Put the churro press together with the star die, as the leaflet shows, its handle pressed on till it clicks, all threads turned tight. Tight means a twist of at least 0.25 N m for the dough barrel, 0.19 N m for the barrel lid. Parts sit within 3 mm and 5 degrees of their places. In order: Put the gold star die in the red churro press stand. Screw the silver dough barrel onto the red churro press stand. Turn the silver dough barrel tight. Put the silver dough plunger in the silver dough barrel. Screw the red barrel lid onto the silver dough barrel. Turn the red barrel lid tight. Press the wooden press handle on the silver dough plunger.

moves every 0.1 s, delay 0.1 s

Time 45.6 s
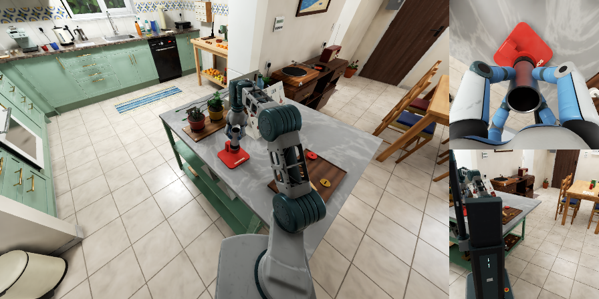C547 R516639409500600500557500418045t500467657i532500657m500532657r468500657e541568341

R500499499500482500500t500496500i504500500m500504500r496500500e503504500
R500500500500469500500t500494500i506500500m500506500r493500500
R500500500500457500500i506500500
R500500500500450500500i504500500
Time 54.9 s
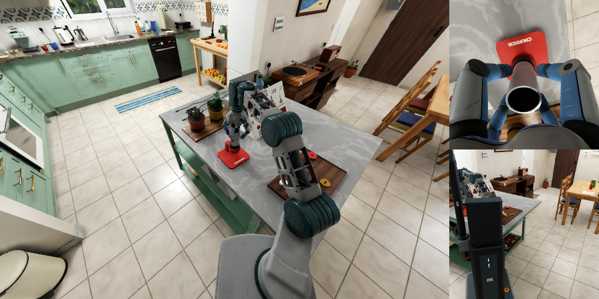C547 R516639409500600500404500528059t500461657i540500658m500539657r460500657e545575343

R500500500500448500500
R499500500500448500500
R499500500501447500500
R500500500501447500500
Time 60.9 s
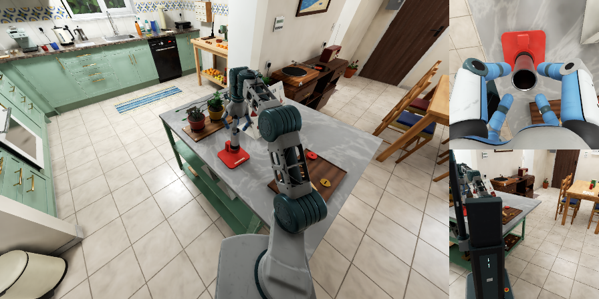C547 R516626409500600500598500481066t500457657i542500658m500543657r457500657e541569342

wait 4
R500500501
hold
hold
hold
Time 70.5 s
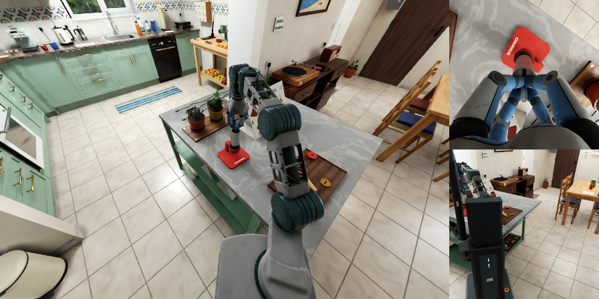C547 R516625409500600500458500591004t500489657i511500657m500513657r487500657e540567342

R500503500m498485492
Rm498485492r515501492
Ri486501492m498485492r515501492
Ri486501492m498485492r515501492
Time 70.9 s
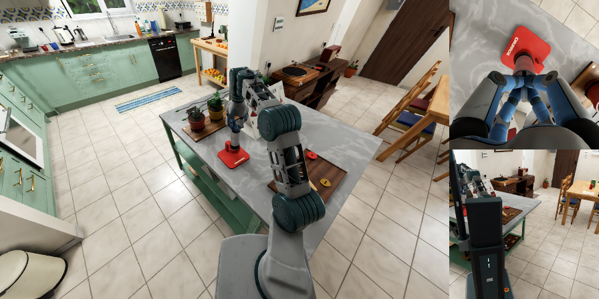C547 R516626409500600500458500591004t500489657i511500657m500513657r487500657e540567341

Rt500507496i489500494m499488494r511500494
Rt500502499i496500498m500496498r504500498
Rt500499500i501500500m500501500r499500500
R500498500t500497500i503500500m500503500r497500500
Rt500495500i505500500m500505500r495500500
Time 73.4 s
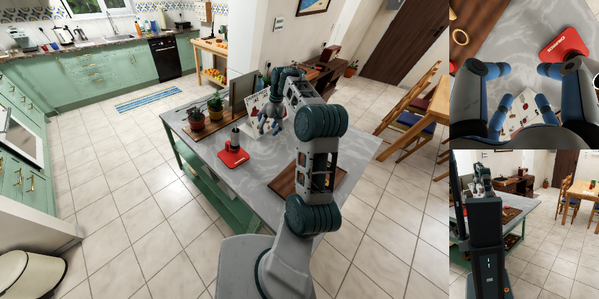C547 R562627404500600500434500575066t500457658i542500658m500542658r458500657e567561332

R545530503500481499500
R545530504500481499500
R546530504500481500500
R547529503501481500500
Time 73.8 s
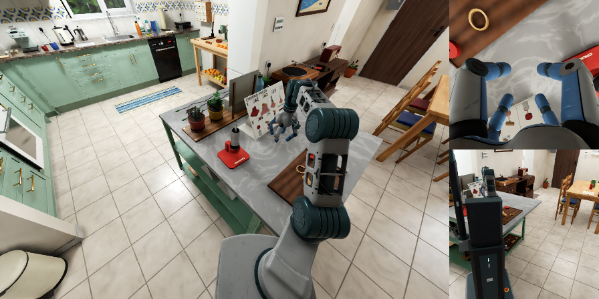C547 R579638405500600499417500556066t500457658i542500658m500542658r458500657e574565334

R547527503501480500500
R548525502501481499500
R548525502500483499500
R549525501500486500500
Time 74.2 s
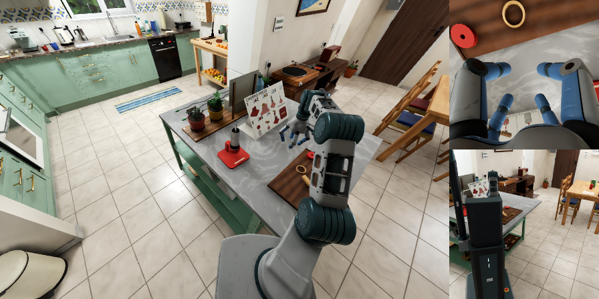C547 R599650406500600500405500531066t500457658i542500658m500542658r458500657e584571337

R549525501501488500500
R549525501501490499500
R548525501501492499500
R545525501500495500500
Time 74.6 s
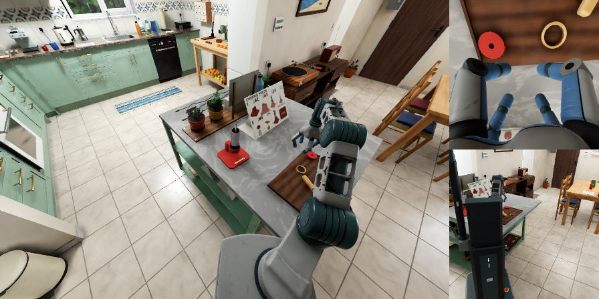C547 R620661406500600500401500512066t500457658i542500658m500542658r458500657e594581341

R542524501500497500500
R533521501
R520516501
R509509501501500499500
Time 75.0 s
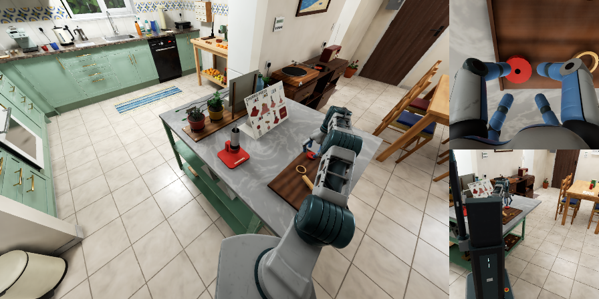C547 R638672406499600499400499507066t500457658i542500658m500542658r458500657e604598344

R503503501
hold
hold
hold
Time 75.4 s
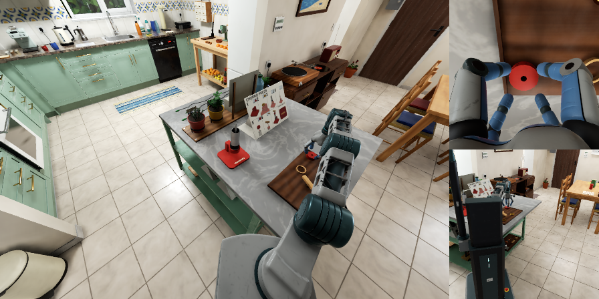C547 R640673407500600500400500506066t500457658i542500658m500542658r458500657e604599345

R500503500
R500507500
R500512500
R500515500
R500514500
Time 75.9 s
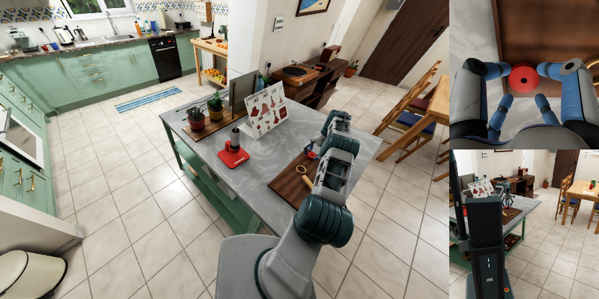C547 R640677407500600500400500507066t500457658i542500658m500542658r458500657e604601345

R500509500
R500504500
hold
hold
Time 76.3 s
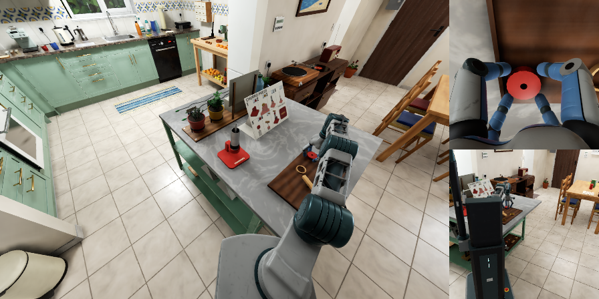C547 R640680407500600500400500507066t500457658i542500658m500542658r458500657e604602345

hold
Rt500505500i495500500m500495500r505500500
hold
Rt500505500i495500500m500495500r505500500
Rt500505500i495500500m500495500r505500500
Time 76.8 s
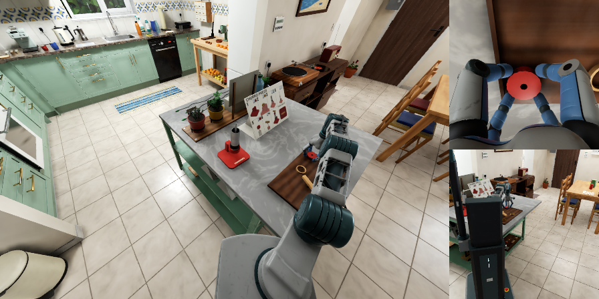C547 R640680407500600500400500507058t500461658i538500658m500538658r462500657e604601345

Rt500500499i498500500m500495500r502500500
Rt500502499i497500499m500497499r503500499
Rt500506498i492500497m500493497r508500497
Rt500509498i487500496m500488496r513500496
Rt500509498i487500496m500487496r513500496
Rm500488496
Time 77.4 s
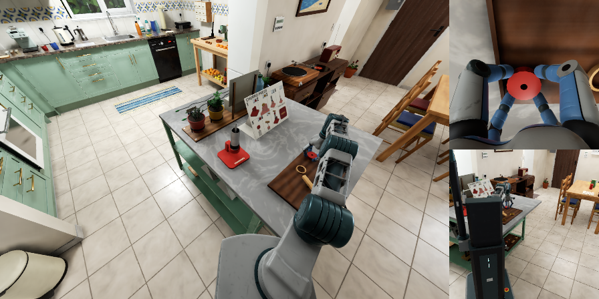C547 R640680407500600500400500507053t500463657i536500657m500536657r464500657e604601345

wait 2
R500494500500498500500
R499489500500494500500
R493485501500488500500
R485483501500483500500e495484495
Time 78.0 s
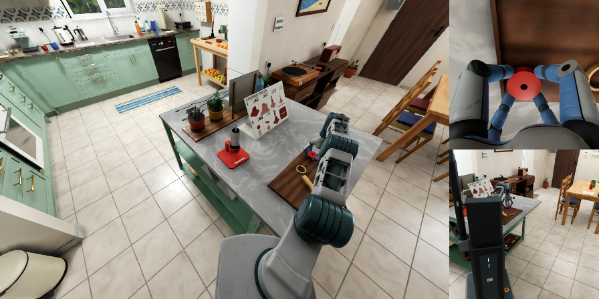C547 R639677407500600500400500501053t500463657i536500657m500536657r464500657e604599345

R473478501500481500500e490475493
R463473501500480500500e484470492
R455471502500480500500e480470493
R452472503500480500500
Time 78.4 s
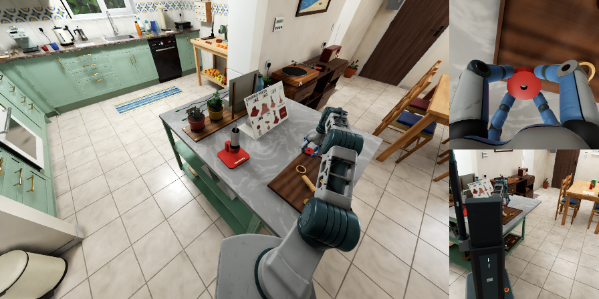C547 R627668408500600500404500473053t500463657i536500657m500536657r464500657e598587342

R453471502499480500500
R452471502499480501500
R451471502499481501500
R452471502500481500500
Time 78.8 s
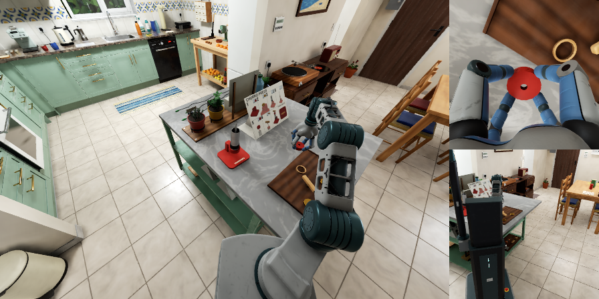C547 R609657408500600500414500449053t500463657i536500657m500536657r464500657e590580339

R453471502500480500500
R453470502500480501500
R454469502499480501500
R454468502499480500500
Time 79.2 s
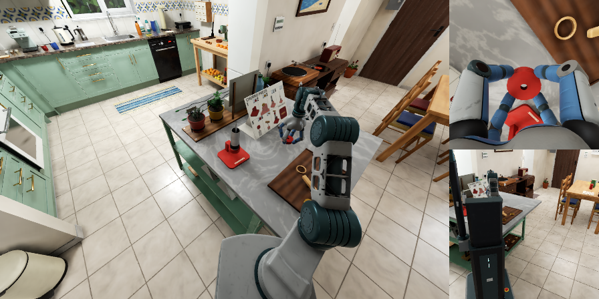C547 R589645409500600501432501427053t500463657i536500657m500536657r464500657e581573337

R455468501499481500500
R456466501500482500500e480497502
R457465500500486500500
R457465500500491500500
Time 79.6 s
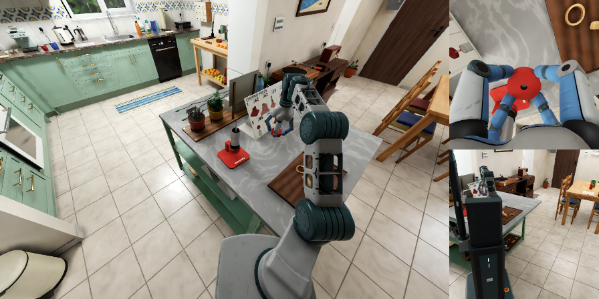C547 R568629410500600500458500409053t500463657i536500657m500536657r464500657e569569338

R456467500499495500500e463482503
R455470500499496500500e460484503
R449473499500492500500
R450477498500488500500
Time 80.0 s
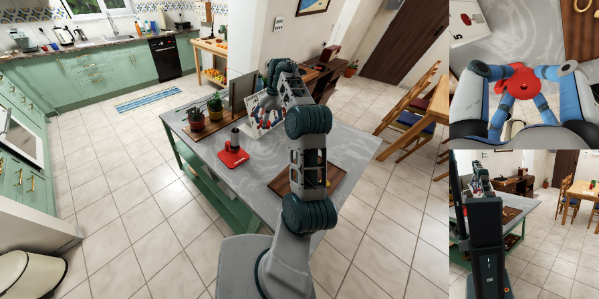C547 R549615410500600500466500406053t500463657i536500657m500536657r464500657e555565339

R450482499500484500500
R446487500500481500500
R449493500500480500500
R457500499499481500500
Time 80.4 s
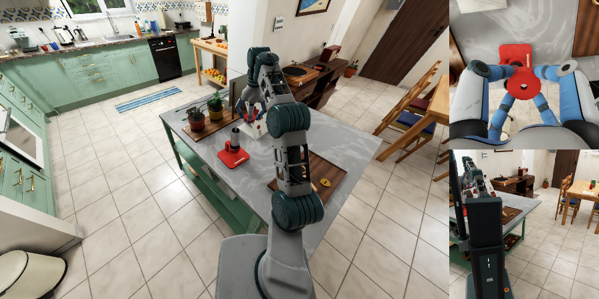C547 R529609409500600500487500401053t500463657i536500657m500536657r464500657e545566342

R471506499499486500500
R484509500500492500500
R495506500501496500500
hold
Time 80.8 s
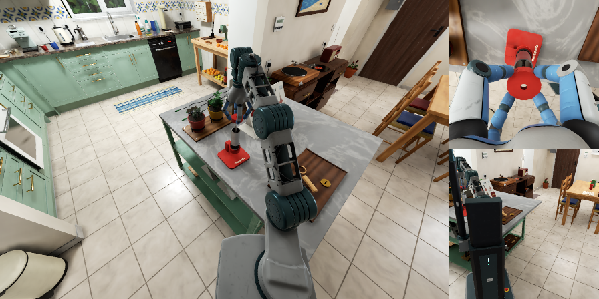C547 R516610409500600500508500400053t500463657i536500657m500536657r464500657e537569344

hold
hold
hold
hold
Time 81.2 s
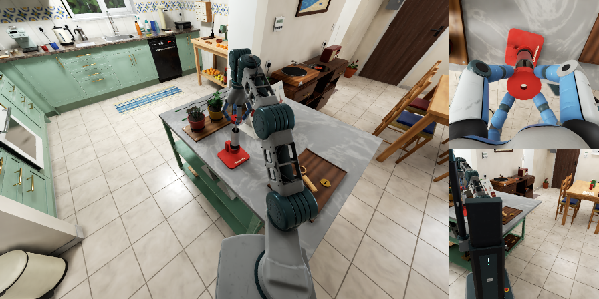C547 R516611409500600500509500400053t500463657i536500657m500536657r464500657e537569344

R501506500
R501512500
R501514499
R500514499
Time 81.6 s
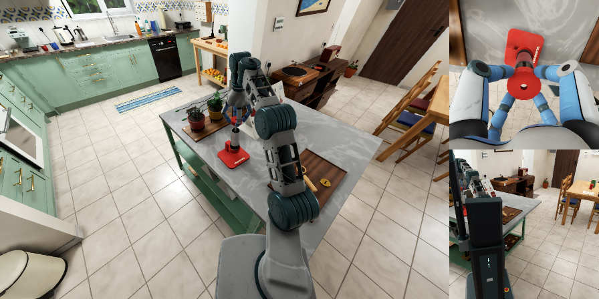C547 R516615409500600500509500400053t500463657i536500657m500536657r464500657e539568343

R500515500
R501517500
R501519500
R500519499
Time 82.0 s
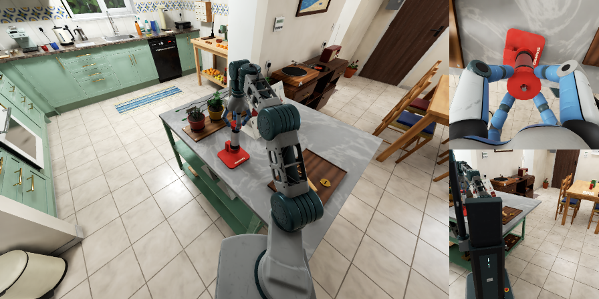C547 R516621409500600500509500400053t500463657i536500657m500536657r464500657e540568342

R500515499e508507501
R500510500500501500500e506506503
R501505500500506500500e504504502
R500502500500512500500
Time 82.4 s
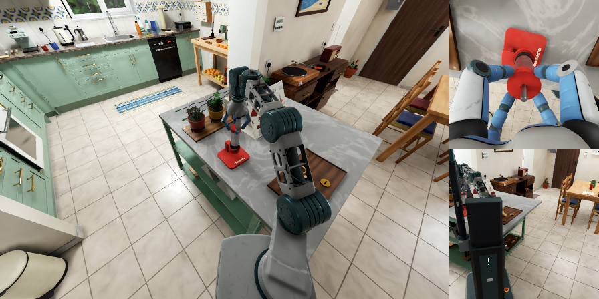C547 R516627409500600500506500400053t500464657i536500657m500536657r464500657e543571343

R500501500500523500500
R500501500500534500500e498500498
R500501500500544500500e499505500
R500501500500550500500
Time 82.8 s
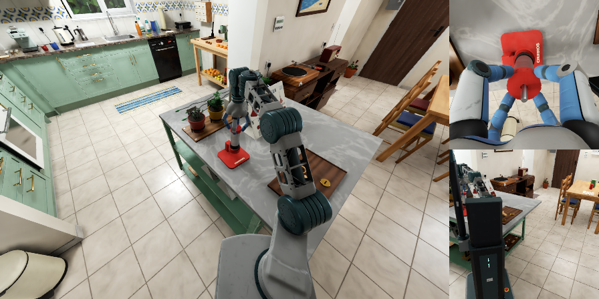C547 R516627409500600500469500405053t500464657i536500657m500536657r464500657e543571343

R500501500500553500500
R500501500500554500500
R500501500500554500500
R500501500500554500500e485499501
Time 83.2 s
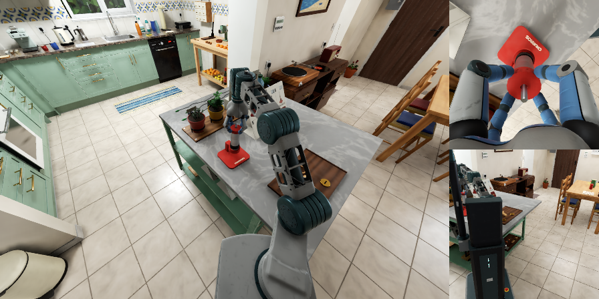C547 R516627409500600500407500463053t500464657i536500657m500536657r464500657e540571342

R500501500500554500500
R500501500500554500500
R500501500499553499500
R500501500499553499500
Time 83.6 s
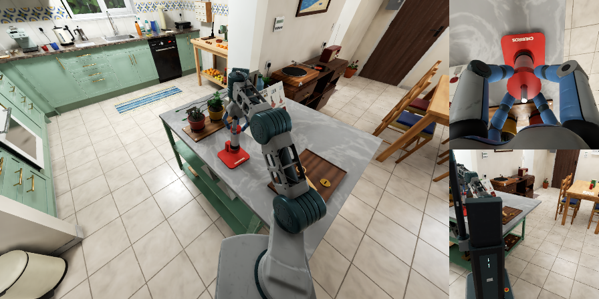C547 R516627409500600500409500540053t500464657i536500657m500536657r464500657e533571344

R500501500500553500500
R501501500500553500500
R500501500500554500500
R500501500500554499500
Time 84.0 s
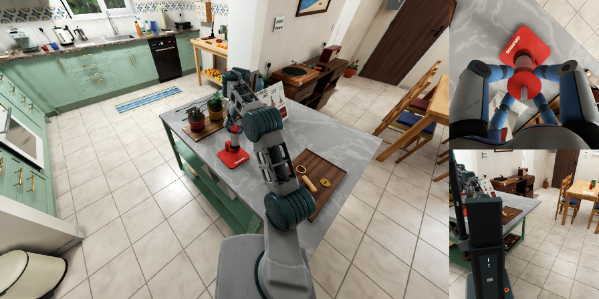C547 R516627409499600500455500589053t500464657i536500657m500536657r464500657e529572345

R500500500500553500500
R500500500500553500500
R500500500500554500500
R500500500500554500500
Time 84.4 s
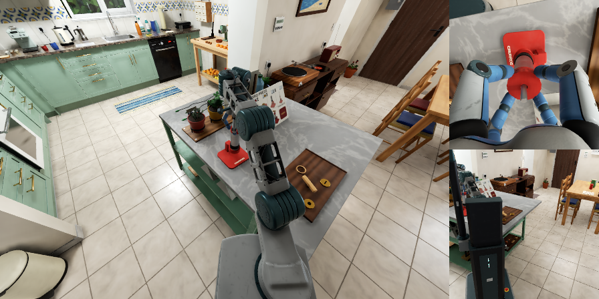C547 R516627409500600500532500595053t500464657i536500657m500536657r464500657e524571346

R500500500500554500500
R500500500500554500500
R500500500500554500500
R500500500500553500500
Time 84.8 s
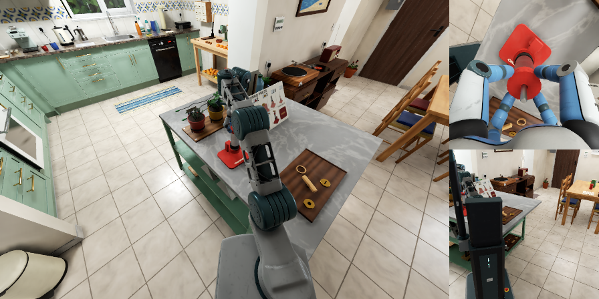C547 R516627409500600500590500543053t500464657i536500657m500536657r464500657e520571346

R500500500500553500500
R500500500500554500500
R500500500500554500500
R500500500500554500500
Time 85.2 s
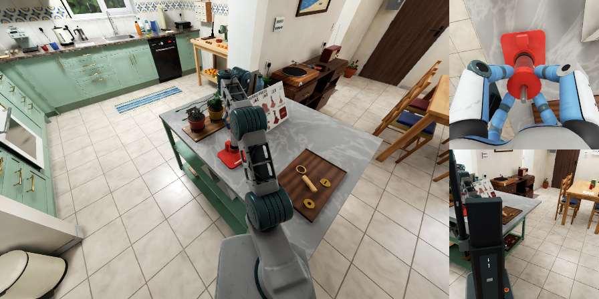C547 R516628409499600500591501458053t500464657i536500657m500536657r464500657e518572346

R500500500500554500500
R500500500500551500500
R500500500500532500500
R500500500500512500500
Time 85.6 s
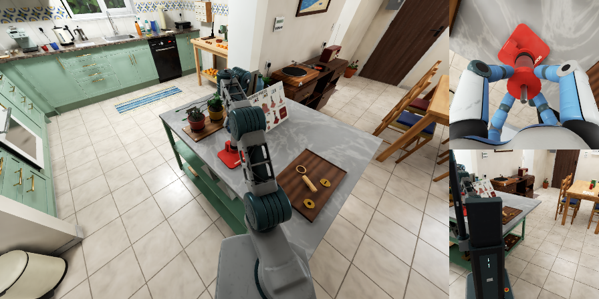C547 R516628409500600500545500411053t500464657i536500657m500536657r464500657e518572346

hold
hold
R500500500500498500500t500506498i491499497m500491497r509499497
R500500500500496500500t500502499i497500499m500497499r503500499
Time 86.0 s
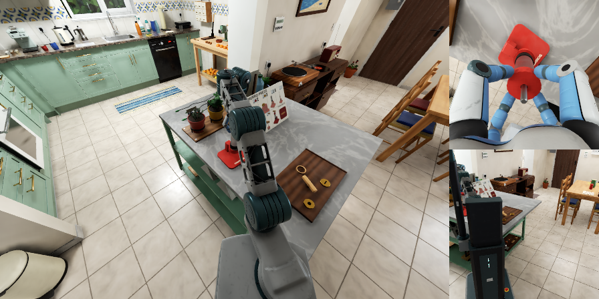C547 R516628409500600500544500410053t500464657i536500657m500536657r464500657e518572346

R500500500500487500500t500499500i501500500m500501500r499500500
R500500500500476500500t500497500i503500500m500503500r497500500
R500500500500464500500t500495500i505500500m500505500r495500500
R500500500500454500500t500494500i506500500m500507500r494500500
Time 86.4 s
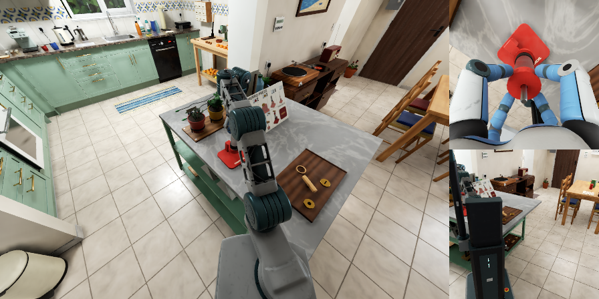C547 R516628409500600500565500424058t500461657i539500658m500538657r461500657e518572346

R500500500500449500500t500496500m500505500
R500501500500448500500i502500500m500502500r498500500
R500501500500448500500
R501500500500448500500
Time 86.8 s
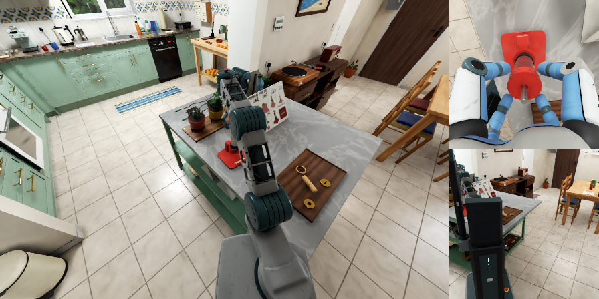C547 R516628409500600500599500487068t500456657i544500658m500544657r457500657e518572346

R501500500500448500500
R500500500500448500500
R500501500500448500500
R500501500500449500500
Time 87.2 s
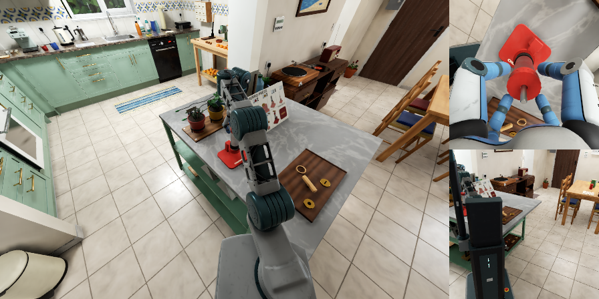C547 R516628409500600500580500559068t500456657i543500658m500544657r457500657e519572346

R500501500500449500500
R500500499500448500500
R500500499500448500500
R501500500500449500500
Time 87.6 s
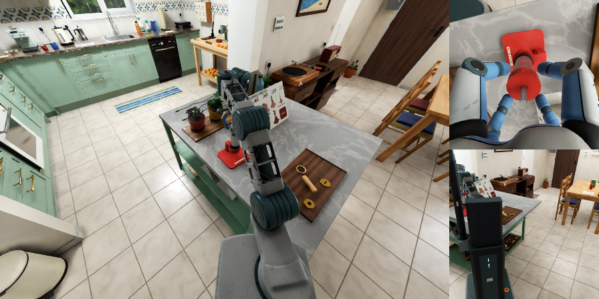C547 R516628409500600500517500598068t500456657i543500658m500544657r457500657e521572347

R501501500500449500500e514499498
R500501500499448500500
R501500499500448500500
R500500500500452500500
